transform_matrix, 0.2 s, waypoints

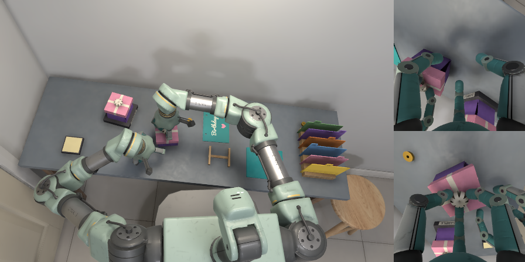R 492 118 885, 1 -1 -100, -63 77 -1, 28, tips 0 -22 147, 19 11 146, -19 11 146. L 424 183 849, 28 -25 -93, -68 63 -37, 65, tips 0 41 147, 35 -20 147, -35 -20 147. Base. Camera -14 144 1929, 43 -12 -90, -6 -99 11
right matrix: -0.775 -0.632 0.009 0.492 -0.632 0.775 -0.005 0.118 -0.004 -0.010 -1.000 0.885; gripper: 0.028; thumb: 0.000 -0.022 0.147; index: 0.019 0.011 0.146; middle: -0.019 0.011 0.146
left matrix: -0.675 -0.685 0.275 0.424 -0.738 0.626 -0.253 0.183 0.001 -0.374 -0.928 0.849; gripper: 0.065; thumb: 0.000 0.041 0.147; index: 0.035 -0.020 0.147; middle: -0.035 -0.020 0.147
base: 0.000 0.000 0.000

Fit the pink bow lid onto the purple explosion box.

right matrix: -0.774 -0.633 0.010 0.494 -0.633 0.774 -0.005 0.119 -0.004 -0.010 -1.000 0.879; gripper: 0.013; thumb: 0.000 -0.015 0.144; index: 0.012 0.007 0.142; middle: -0.011 0.006 0.142
left matrix: -0.675 -0.685 0.276 0.424 -0.738 0.625 -0.253 0.183 0.001 -0.374 -0.927 0.849; thumb: 0.000 0.040 0.147
